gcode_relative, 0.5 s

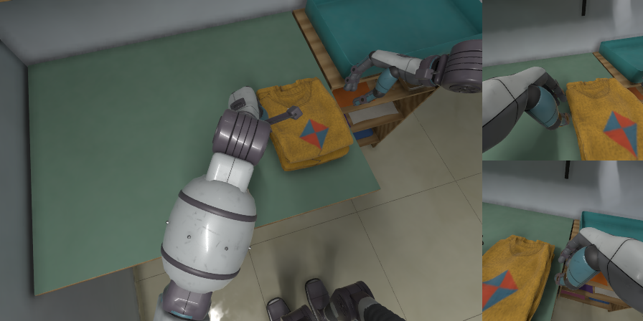R 577 -216 94, 2 42 -91, 99 -12 -3, 28, tips 22 34 153, 30 81 155, 6 83 155. L 582 54 96, 1 -43 -90, -100 -9 3, 30, tips 21 -33 153, 30 -83 154, 6 -83 154. Base. Camera 259 241 721, 35 -15 -93, -34 -94 2

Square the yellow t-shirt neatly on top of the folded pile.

T1 G91 G1 X-35.9 Y20.8 Z5.1 A-4.8 B-5.4 C3.6 S22.0
T1 M100 (thumb) -0.6 3.6 -0.2
T1 M100 (index) 0.0 -1.4 -0.2
T1 M100 (middle) 0.0 -4.4 -0.5
T2 G91 G1 X-35.8 Y-14.8 Z4.6 A5.0 B-5.5 C-4.2 S20.4
T2 M100 (thumb) 1.3 -7.9 -1.5
T2 M100 (index) -0.1 5.3 -0.5
T2 M100 (middle) 0.0 1.7 0.0
